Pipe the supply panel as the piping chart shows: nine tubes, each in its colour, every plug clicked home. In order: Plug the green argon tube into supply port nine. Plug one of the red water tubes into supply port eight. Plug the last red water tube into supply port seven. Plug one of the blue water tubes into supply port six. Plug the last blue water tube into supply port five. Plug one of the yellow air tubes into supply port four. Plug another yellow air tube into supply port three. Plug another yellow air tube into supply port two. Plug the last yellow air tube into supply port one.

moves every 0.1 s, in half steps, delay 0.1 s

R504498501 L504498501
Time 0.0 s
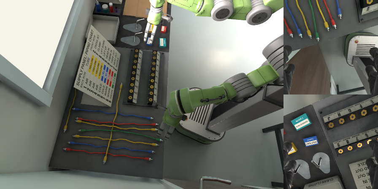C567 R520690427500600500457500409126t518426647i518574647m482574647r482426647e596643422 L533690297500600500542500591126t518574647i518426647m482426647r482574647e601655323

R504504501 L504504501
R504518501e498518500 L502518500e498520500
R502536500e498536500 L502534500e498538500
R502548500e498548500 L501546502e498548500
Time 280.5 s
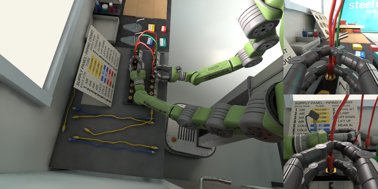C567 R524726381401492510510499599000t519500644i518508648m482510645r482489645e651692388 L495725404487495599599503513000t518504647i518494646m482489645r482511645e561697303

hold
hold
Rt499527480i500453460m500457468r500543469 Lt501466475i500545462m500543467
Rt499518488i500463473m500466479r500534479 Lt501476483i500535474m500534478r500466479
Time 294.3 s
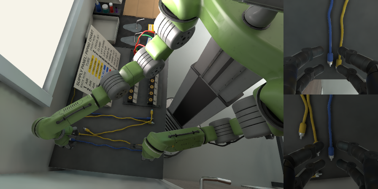C567 R415728283506600499480500402020t518482646i518518646m482518646r482482646e475660327 L511728269495600501513500599022t518519647i518481646m482481647r482519647e589678284

hold
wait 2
L501502502
L501502504
hold
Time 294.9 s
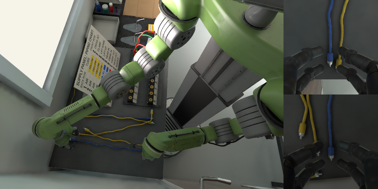C567 R415728283505600499480500402021t518481646i518518646m482518646r482481646e475660327 L511728269495600501513500599022t518519647i518481646m482481647r482519647e589678284

hold
hold
R502528499500498500500 L503526497500498500500t500498500i500501500m500502500r500498500
R502556499 L504552492500496500500t500493498i500509498m500509497r500491497
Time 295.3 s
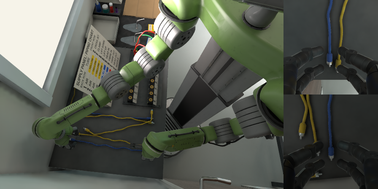C567 R415728283505600499480500402021t518481646i518518646m482518646r482481646e475660327 L511728269495600501513500599022t518519647i518481646m482481647r482519647e589678284

R502558499 L504558492t500498500i500502500m500502500r500498500
R500544500 L503544495500498500500t500495498i500506498m500507498r500493498
R500530500498498501500 L502532499t500502501i500498501m500498501r500502501
R503520501 L503520501m500498501r500502501
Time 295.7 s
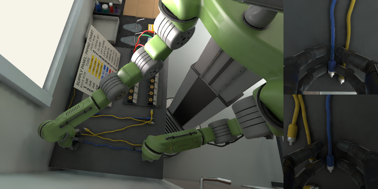C567 R415740283506600499481500402021t518481646i518519646m482518647r482481646e474662326 L511739268496600501511500599012t518514646i518486645m482487645r482513645e589682284

R503510501 L503510503
Lm500497501r500504501
Rm500501501 L503508501m500497502r500504502
Rt500502500i500498500m500498501r500501501 Lt500497500i500502500m500500501r500501501
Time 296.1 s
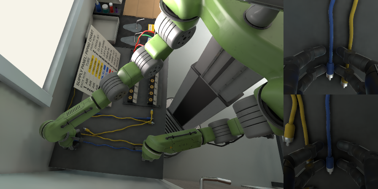C567 R414740283505600498481499402021t518481646i518519646m482518646r482481646e473662326 L511741268495600500511500599016t518516647i518484646m482485646r482514645e589683284

Rt500505500i500495500m500496500r500504500 Lt500495500i500505500m500502501r500498501
Lt500495500m500503501r500497501
Rt500505500i500495500m500495500r500504500 Lt500495500i500505500
Rt500505500i500495500r500504500 L503508501t500495500i500505500m500501501r500499501
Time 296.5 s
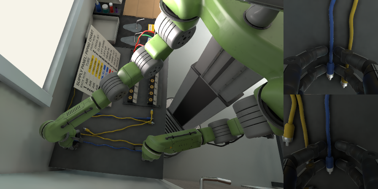C567 R414740282505600498481499402013t518486646i518514646m482516646r482483646e474662326 L511740268495600500511500599008t518511647i518488646m482486646r482514646e589683284

Rt500505500i500495500m500496500 Lt500495500i500505500m500499500r500501500
Rt500505500i500495500m500496500r500503500 Lt500495500i500505500
R506508505t500505500i500495500r500503501 Lt500494499i500506499
Rt500505500i500495500m500501501r500499501 Lt500493499i500507499
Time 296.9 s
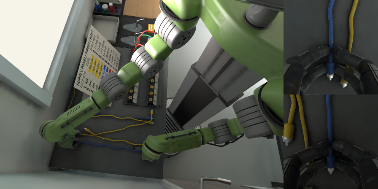C567 R414740282505600498482499402003t518491647i518510647m482513646r482486646e474662326 L511740268495600500511500599001t518508648i518491647m482486646r482514646e589683284

Rt500506499i500494499m500501500 Lt500497499m500499501
Rt500507499i500493499 Lt500485492i500521489m500517493r500483493
Rt500503499i500497499r500499500 Lt500472482i500538474m500535480r500465480
Rt500516492i500478488m500481492r500519492 Lt500463472i500548458m500545466r500455466
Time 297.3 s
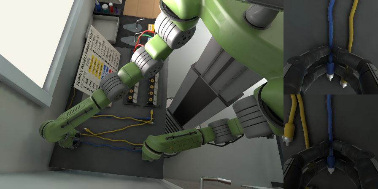C567 R414740283505600498482499402000t518493648i518509648m482514646r482486646e474663326 L511740268495600501511500599000t518507648i518492647m482487645r482512645e589683284

Rt500528482i500461473m500463478r500536479 Lt500464473i500547460m500544467r500457467
Rt500536473i500451458m500454465r500545466
Ri500452459 Lr500458468
Rm500455466
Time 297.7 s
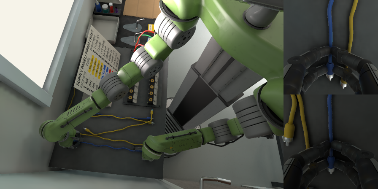C567 R414740283505600498481499402000t519494647i518508647m482511645r482489645e473662326 L511741268495600501511500599000t519504646i518494647m482488645r482510645e589683284

Rr500543467 Lt500467476m500543468
hold
R505506503
R505500503 L502500499
R505494503 L502492499
R505480503 L503478501
R503466501 L503466501
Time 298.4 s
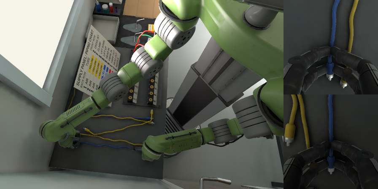C567 R414740283506600499482500402000t519494647i518508647m482511645r482489645e474663326 L511740268495600501511500599000t519504646i518493647m482488645r482510645e589683284

R503458501 L503460501
R505462503 L503464501
R503476501 L503476501
hold
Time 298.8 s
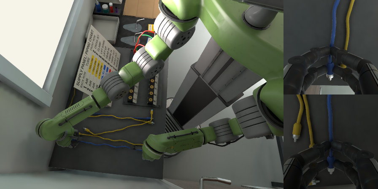C567 R415733283505600498481499402000t519494647i518508647m482511645r482489645e475662327 L511733268495600501511500599000t519504646i518493647m482488645r482510645e589680284

hold
R503498501
hold
hold
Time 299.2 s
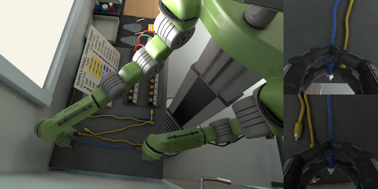C567 R415732283506600499481500402000t519494647i518508647m482511645r482489645e475661327 L511732268495600501511500599000t519504646i518493647m482488645r482510645e589679284

hold
hold
hold
hold
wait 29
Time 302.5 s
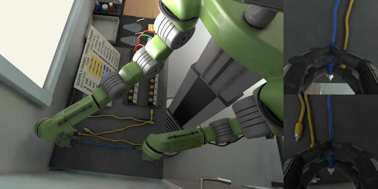C567 R415732283506600498481500402000t518495647i518507647m482511645r482489645e475661327 L511732268495600501511500599000t519504646i518493647m482488645r482510645e589679284

hold
hold
hold
hold
hold
hold
hold
hold
hold
hold
hold
hold
hold
hold
Ri500453460
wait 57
Rt500534475
hold
hold
hold
R503498501
hold
hold
R503498501
hold
hold
hold
hold
hold
hold
R513492494492510502500 L502496499501500504500
R523486487485520505500 L501494497502502508500
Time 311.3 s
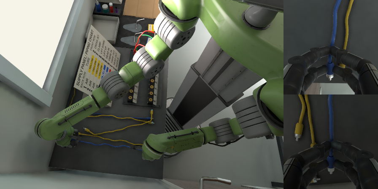C567 R415732283506600498481500402000t519495647i518507647m482511645r482489645e475661327 L511732268495600501511500599000t519503646i518493647m482488645r482510645e589679284

R529478487481528506500 L503494497504502511500
R528472489476530505500 L501494497504500513500
R521470493473530502500 L498496494503500516500
R510470497474530498500 L494496494501502516500
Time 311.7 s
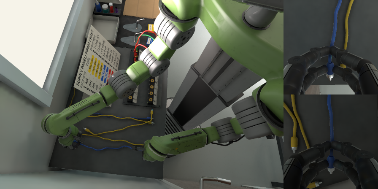C567 R419728280500599485465486408000t518495647i518507647m482511645r482489645e483668333 L511731267488599503512498599000t519503646i518493647m482488645r482510645e592680285

R503468501474530496500 L488498495502500518500
R500466506473530494500 L482500495502500520500e515518508
R501464510470528492500 L479500492501500523500
R500462513470528493500 L476498491501500525500
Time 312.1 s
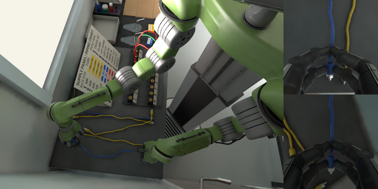C567 R420721279497594466445470422000t518495646i518507647m482511645r482489645e488671340 L508731266475597505513498599000t519503646i518493647m482488645r482510645e596682287

R500462513472528492500 L470494493500500527500
R501466510472526490500 L467492494501500529500
R497466505472526490500 L463486497501500531500
R496466501469524489500 L461480497502500533500
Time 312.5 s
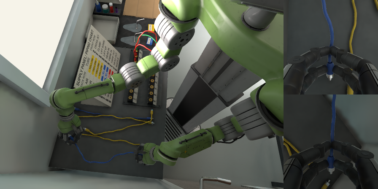C567 R420714281494585448429460442000t518495646i518508647m482511645r482489645e492674347 L501730264458590505513500599000t519503646i518493647m482488645r482510645e599685288

R494464495469522487500 L458470501503500535500
R493462492469522487500 L454464502503500535500
R497460484471524486500 L453458504503500535500
R502460479471524486500 L454452508503502535500
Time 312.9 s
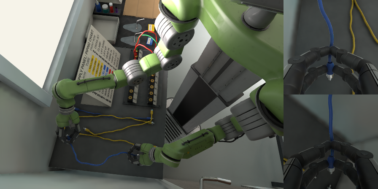C567 R419706280491573432417457465000t518496646i518506647m482511645r482489645e495675351 L491724264437578507513501599000t519503646i518493647m482488645r482510645e601687290

R508462472469524489500 L457448509503502535500
R515464466468524491500 L460448513503504535500
R524468463468524493500 L465448515503504535500
R528468464469526495500 L469452516503504535500
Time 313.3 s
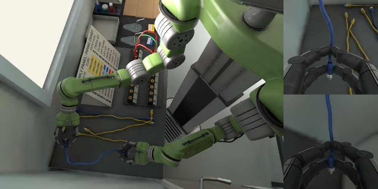C567 R419698274483558420409460490000t518496646i518506647m482511645r482489645e500677352 L481713266420560509514503599000t519503646i518493647m482488645r482510645e601689290

R535472470470526497500 L472454517503504535500
R537474478468526499500 L474458519502506533500
R539476490467524502500 L478464515501504531500
R539478503465524503500 L481468512501504531500
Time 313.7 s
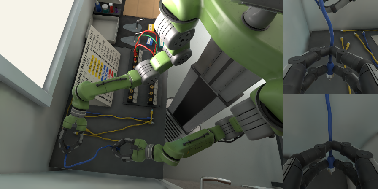C567 R425691267469540414408463516000t518497645i518506647m482511645r482489645e512682355 L474703269409539513516505599000t519504646i518493647m482488645r482510645e602691290

R534478516464522505500t500531477 L484472509499502530500
R531480524464522507500 L487474506499502530500
R526480530465522509500 L490472503498500528500
R521480533467522508500 L496472499500498525500
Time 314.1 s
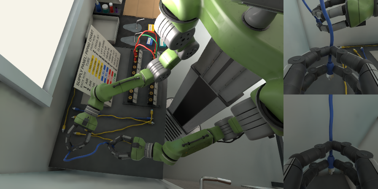C567 R432686269454518413414468539000t518497645i518506647m482511645r482489645e526687362 L470696271403518515517509598000t519504646i518493647m482488645r482510645e602694290

R517478534467522508500 L497472497499498523500
R515476535468524510500 L498470494496496522500
R517478534469526508500 L500466494496496520500
R519478534472530505500 L501464491495496518500
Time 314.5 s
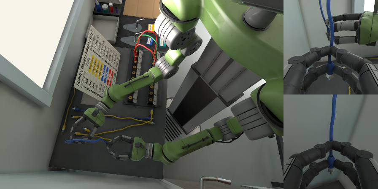C567 R435680277440495420424475559000t518497645i518506647m482511645r482489645e537691369 L469690270401502513513513598000t519503646i518493647m482488645r482510645e603696290

R525476534473532502500 L502460487495494516500
R531468532475532501500 L502456485494494514500
R532454528475532501500 L501452483493494513500
R531440524476534503500 L502454480493494511500
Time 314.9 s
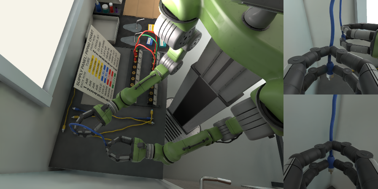C567 R439675284424480438439487578000t518497645i518506647m482511645r482489645e543691376 L469682268401490509507518598000t519503646i518493647m482488645r482510645e602697290

R531434520479536500500 L502454479494494508500
R532438515482536497500 L501452477494496508500
R530454509487530492500 L502460479495496506500
R525472505491522490500 L503470482497496505500
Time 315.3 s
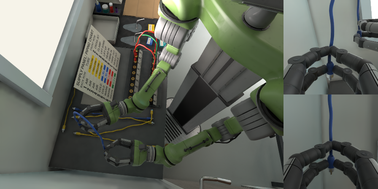C567 R445662290412473462460501592000t518497645i518506647m482511645r482489645e539685380 L469672263401484506502523597000t519503646i518493647m482488645r482510645e600697290

R515486502496512493500 L503482491
hold
L503498501498500501500
hold
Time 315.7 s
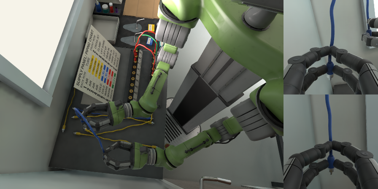C567 R448658291407477472470507595000t518497645i518506647m482511645r482489645e536684379 L470668260402482504500524597000t519503646i518493647m482488645r482510645e599697289

hold
hold
hold
B497500495
B491499485
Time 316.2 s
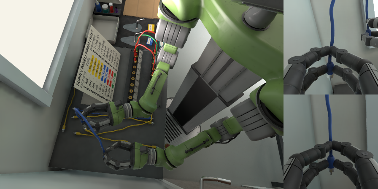C567 R448658291407477472470506595000t518497645i518506647m482511645r482489645e536684378 L470668261402482505500525597000t520503646i518493647m482488645r482510645e599697290

B484498473
B477498462
B471498452
B466497443
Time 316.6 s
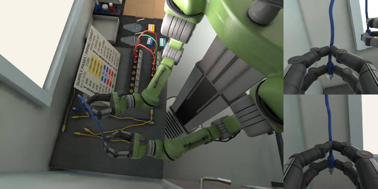C567 R450658306405477480478506597000t518497645i518506647m482511645r482489645e544684385 L469668274403482513509525597000t520503646i518493647m482488645r482510645e601697292

B462497435
L500500500 B458498428
B455498423
B452497420
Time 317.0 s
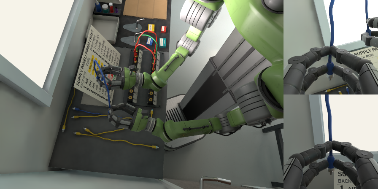C567 R460658341403477499497507600000t518497645i518506647m482511645r482489645e566684399 L473668306407482532527525593000t520503646i518493647m482488645r482510645e604697297

B451497418
B451498418
B452498419
B454498422
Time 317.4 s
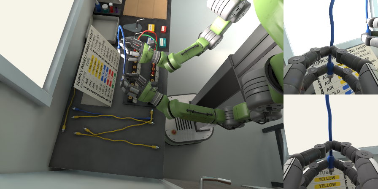C567 R482658380405477522521507598000t518497645i518506647m482511645r482489645e598684411 L486668343417482553548525584000t520503646i518493647m482488645r482510645e611697303

B457497428
B461497434
B466498441
B471498449
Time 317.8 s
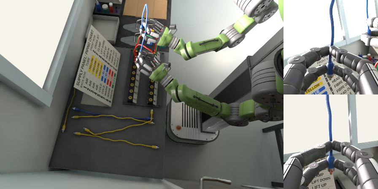C567 R508658408412476541541507591000t518497645i518506647m482511645r482489645e628684415 L504667371430482569564525572000t520503646i518493647m482488645r482510645e618697307

B476498460
B482498471
B489499482
hold
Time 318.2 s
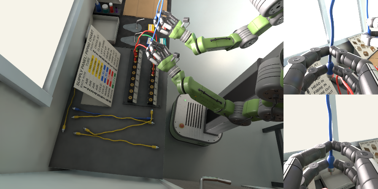C567 R524658421417476550550507586000t518497645i518506647m482511645r482489645e646684414 L516667385438482576572525565000t520503646i518493647m482488645r482510645e623697308

hold
hold
hold
hold
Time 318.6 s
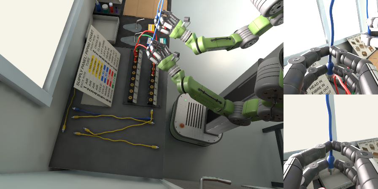C567 R523658421417477551551506586000t518497645i518506647m482511645r482489645e648684414 L515668385438482576572525564000t520503646i518493647m482488645r482510645e623697308

hold
hold
hold
hold
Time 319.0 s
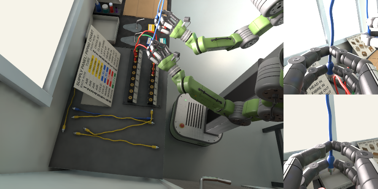C567 R524658421417476551551506586000t518497645i518506647m482511645r482489645e648684414 L516668385438482576572525564000t520503646i518493647m482488645r482510645e623697308

R511520496500496500500 L478514490499504497500
R525544494498492499500 L454530479498510495500
R535562491499490497500e547516517 L439540470500514496500e468508516
R537570490499488497500 L433544468500516496500
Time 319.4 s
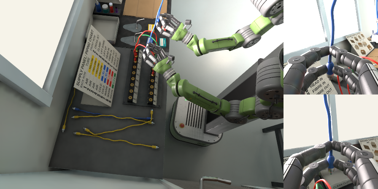C567 R527664420415477548548507588000t518497645i518506647m482511645r482489645e651684415 L509672383441484579576524561000t520503646i518493647m482488645r482510645e619698310

R538574489499486497500 L432550476500518496500
R536574488499484497500e549512518 L433558492501518494500e452502509
R532572488499484497500 L442566511500518491500
R528572486500486496500 L451570526498520490500
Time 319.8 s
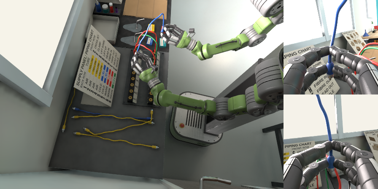C567 R534680418410480539538506592000t518497645i518506647m482511645r482489645e662687419 L496683379451485586584520551000t520503646i518493647m482488645r482510645e605699314

R522574486501484494500 L464572536497522488500
R515578482501482492500 L477576542496524485500
R501582483502480490500 L493572541497528483500
R485582484505480489500e505506489 L508570536495530482500e441496513
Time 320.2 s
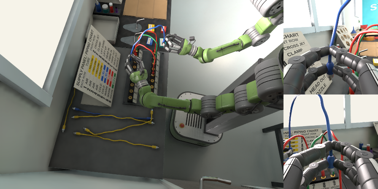C567 R538696414405484528527504596000t518497645i518506647m482511645r482489645e668688421 L489699387466490593593513536000t520503646i518493647m482488645r482510645e588698317

R467580490505482489500 L518566528494528484500
R458574496504484491500 L522562519495524487500
R462558501501488492500 L519550511497518492500
R475544502501492494500 L515536507498512495500
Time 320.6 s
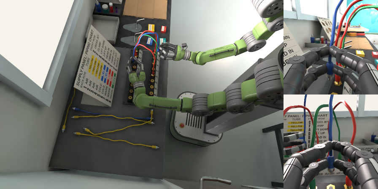C567 R530713412402490516516500599000t518497645i518506647m482511645r482489645e665693415 L493713393483495598599503517000t520503646i518493647m482488645r482510645e578696319

R488524501 L510516502
R497506501501498498500 L506504501498502499500
hold
hold
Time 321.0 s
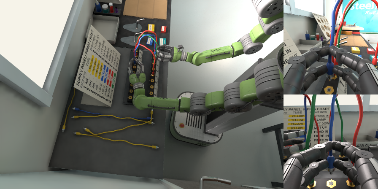C567 R528717413401492513513499599000t518497645i518506647m482511645r482489645e662695412 L494717393487496599599501513000t520503646i518493647m482488645r482510645e575696319

hold
hold
hold
R501498498 L501498498
L501498498
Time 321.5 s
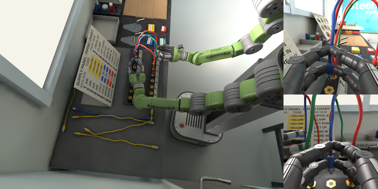C567 R528717413401492513513499599000t518497645i518506647m482511645r482489645e662695412 L494717393487496599599501513000t520503646i518493647m482488645r482510645e575696319

hold
hold
hold
hold
hold
hold
hold
hold
Lt498467476
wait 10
R500506500e493492497 L502508501e488480503
R500516500 L502516501e483478503
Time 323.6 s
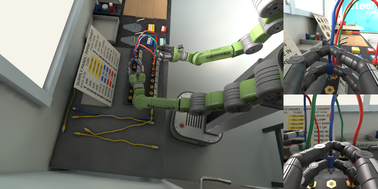C567 R528717412401492513513499599000t518497645i518506647m482511645r482489645e662695412 L494716393487496599599501513000t520503646i518493647m482488645r482510645e575695319

R500522500 L502520501e486486502
R500524500500498500500 L500522500e488498501
R499518502 L500516500e488498501
R500514500 L503514499e490498502
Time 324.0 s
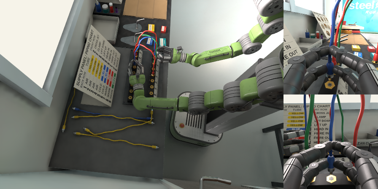C567 R527721412401492512512499599000t518497645i518506647m482511645r482489645e660695412 L494721393487496599599501513000t520503646i518493647m482488645r482510645e572692320

R503512499 L503512499e491498500
R503512499 L502512501e490498502
Re498502499 Le493500501
L503504499
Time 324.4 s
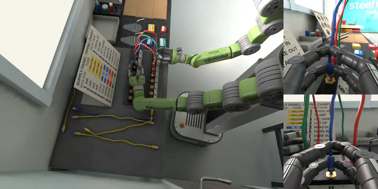C567 R527724413401492512512499599000t518497645i518506647m482511645r482489645e659697412 L494723394487495599599502513000t520503646i518493647m482488645r482510645e570692320

hold
hold
hold
hold
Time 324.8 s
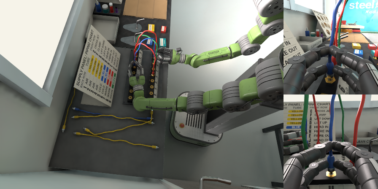C567 R527724413401492512512499599000t518498645i518506647m482511645r482489645e659697411 L494724393487496599599502513000t520503646i518493647m482488645r482510645e570692320

hold
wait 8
R502510501 L502508501
R500516500 L502514501
R500522500 L503522499
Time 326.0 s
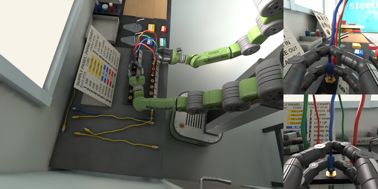C567 R527724413401491512512499599000t518498645i518506647m482511645r482489645e658697411 L494724394487495599599502513000t520503646i518493647m482488645r482510645e569692320

R503526499 L502526501
R502528501499500497500 L502526501
R500528500 L502524501
L502520501
